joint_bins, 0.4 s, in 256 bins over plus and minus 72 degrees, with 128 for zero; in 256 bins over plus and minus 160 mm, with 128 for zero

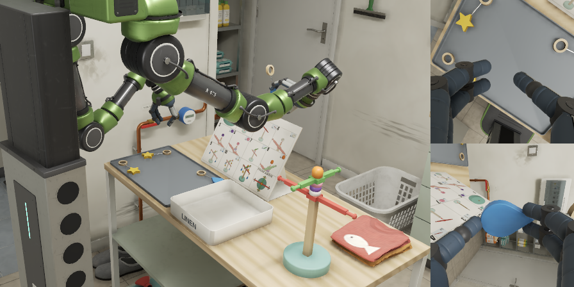R joints 8 51 57 36 -107 -89, 731 -115 384, -1 96 -27, -5 27 96, 44, tips 0 -31 145, 12 31 146, -12 30 147. L joints 9 4 121 30 -102 109, 518 256 230, 21 21 -96, 36 -93 -12, 25, tips 0 21 146, 12 -21 147, -12 -20 146. Torso joints 692. Base. Camera -684 -1195 964, 66 64 -40, 71 -71 3

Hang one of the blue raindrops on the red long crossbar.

129 128 128 129 128 127 59 128 128 128 128 128 128 128 128 128 126 128 129 127 128 129 50 128 128 128 128 128 128 128 128 128 128 127 91 126
